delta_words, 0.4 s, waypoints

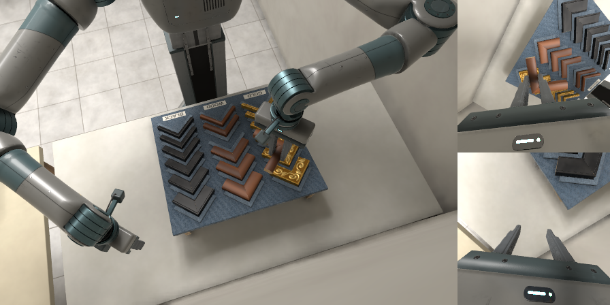R -305 908 97, 0 100 0, 88 0 -48, 70. L 118 772 304, 3 99 -10, -86 8 51, 23. Base. Camera 1086, -2 93 37, 100 2 0

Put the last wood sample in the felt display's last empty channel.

R left 1 near 2 tipaway 0 L left 56 up 3 away 50 tipnear 1 cw 29 tipright 4 close 23 B500500500
